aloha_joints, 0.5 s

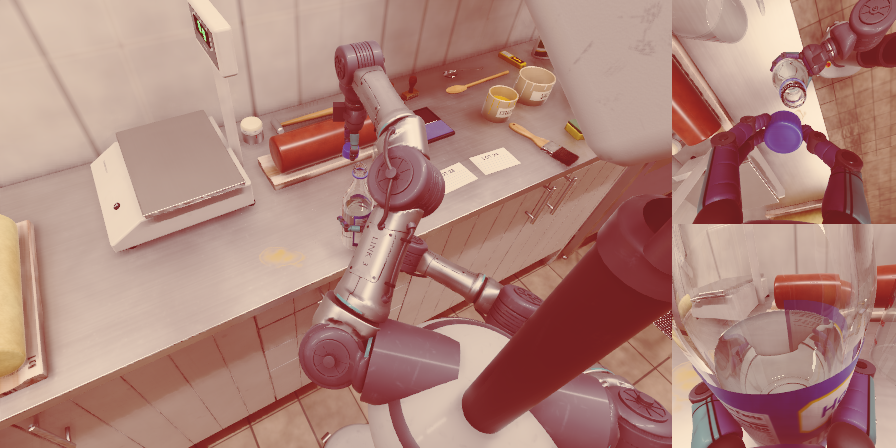R joints 60 -16 101 61 -2 21 -32, 393 252 85, 55 82 -17, 83 -56 0, 49, tips 0 -31 95, 8 28 96, -8 30 96. L joints 132 -15 -63 59 -131 100 160, 384 261 268, 0 0 -100, -95 -32 0, 22, tips 0 18 95, 8 -15 96, -8 -17 97. Torso joints 360. Camera -197 140 759, 62 15 -77, 28 -96 4
[2.312, -0.261, -1.100, 1.033, -2.291, 1.752, 2.800, 0.27, 0.000, 0.018, 0.095, 0.008, -0.015, 0.096, -0.008, -0.017, 0.097, 1.042, -0.275, 1.757, 1.069, -0.030, 0.368, -0.551, 0.59, 0.000, -0.031, 0.095, 0.008, 0.028, 0.096, -0.008, 0.030, 0.096, 0.360]

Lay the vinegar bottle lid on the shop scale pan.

[2.319, -0.047, -1.153, 1.049, -2.369, 1.493, 2.307, 0.09, 0.000, -0.016, 0.072, 0.008, 0.012, 0.081, -0.008, 0.014, 0.079, 1.048, -0.275, 1.753, 1.073, -0.020, 0.373, -0.553, 0.67, 0.000, -0.035, 0.095, 0.008, 0.034, 0.096, -0.008, 0.036, 0.097, 0.361]
